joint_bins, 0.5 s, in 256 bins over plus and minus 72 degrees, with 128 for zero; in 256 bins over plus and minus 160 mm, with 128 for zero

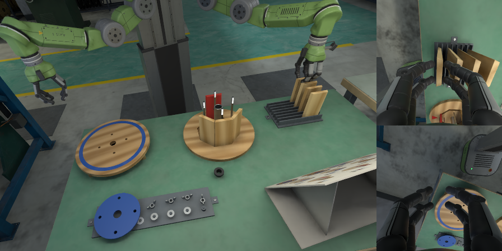R joints 75 -29 83 59 118 150 -53, 175 -557 212, 0 0 -100, -10 99 0, 24, tips 19 -20 147, 18 20 146, -18 20 147, -18 -20 146. L joints 27 3 63 34 137 123 -86, 512 415 147, 0 0 -100, 96 -27 0, 17, tips 19 16 147, 18 -17 147, -18 -16 147, -18 17 146. Torso joints 805. Base. Camera 1041 -330 660, -68 25 -68, 42 90 -9

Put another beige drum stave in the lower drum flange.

128 128 128 128 128 128 128 49 128 128 128 128 128 128 128 128 128 128 128 128 128 128 128 128 128 128 128 0 128 125 127 128 132 127 128 131 127 128 124 128 128 128 128 128
